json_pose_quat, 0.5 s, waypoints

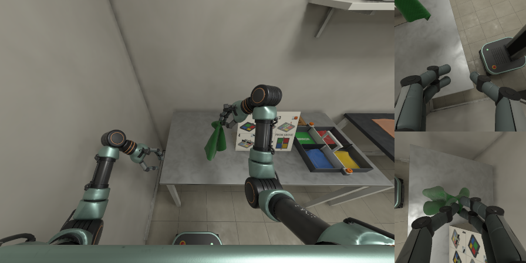R 589 -126 1214, 38 41 -83, 90 3 43, 0, tips 0 -10 146, 12 7 148, -12 4 147. L 453 200 1049, 0 -57 -82, -94 29 -20, 32, tips 0 25 145, 12 -24 146, -12 -24 147. Base. Head 0 49. Camera 133 1 1655, 66 0 -75, 0 -100 0
{"right": {"position": [0.589, -0.126, 1.214], "rotation": [0.007, 0.632, 0.718, 0.291], "gripper": 0.000, "thumb": [0.000, -0.010, 0.146], "index": [0.012, 0.007, 0.148], "middle": [-0.012, 0.004, 0.147]}, "left": {"position": [0.453, 0.200, 1.049], "rotation": [0.169, 0.544, -0.785, 0.243], "gripper": 0.032, "thumb": [0.000, 0.025, 0.145], "index": [0.012, -0.024, 0.146], "middle": [-0.012, -0.024, 0.147]}, "base": [0.000, 0.000, 0.000], "head": [0.000, 0.849]}

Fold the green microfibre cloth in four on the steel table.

{"right": {"position": [0.591, -0.110, 1.225], "rotation": [-0.040, 0.630, 0.710, 0.312], "thumb": [0.000, 0.000, 0.141], "index": [0.012, -0.003, 0.144], "middle": [-0.012, -0.006, 0.143]}, "left": {"position": [0.472, 0.185, 1.053], "rotation": [0.236, 0.645, -0.662, 0.300], "gripper": 0.033}}
